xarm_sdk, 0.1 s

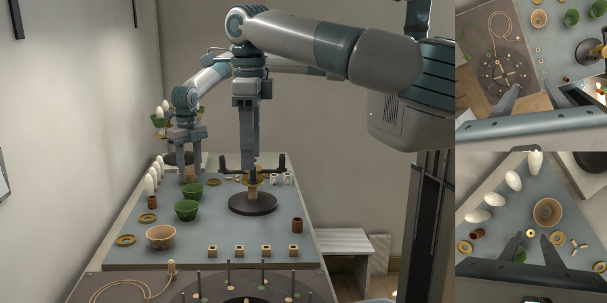R 693 -195 75, 0 0 -100, -86 -51 1, 51. L 595 300 294, 0 0 -100, -36 -93 0, 70. Base. Camera 760 1056 564, -15 -94 -31, -99 17 -3
right.set_servo_cartesian([692.9, -195.2, 75.3, 179.7, 0.0, -59.7])
right.set_gripper_position(336)
left.set_servo_cartesian([595.0, 299.8, 293.7, 179.9, 0.0, -21.1])
left.set_gripper_position(466)
base.move(0.0, 0.0, 0.0)

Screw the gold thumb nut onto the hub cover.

right.set_servo_cartesian([693.3, -196.4, 58.1, 180.0, -0.2, -59.8])
left.set_servo_cartesian([594.5, 299.9, 294.0, 179.9, 0.0, -21.1])
